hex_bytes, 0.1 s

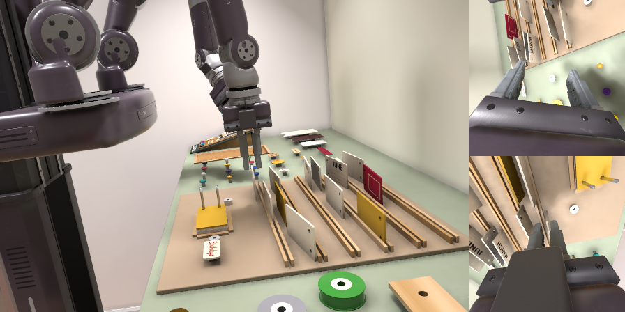R 13 195 736, 0 100 0, -100 0 -1, 14. L 15 123 930, 37 70 -61, -72 63 29, 70. Base. Camera 292, -3 23 97, 99 12 0

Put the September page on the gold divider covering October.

7D180382F80F7EB800D8B80080080080080080040C800800800
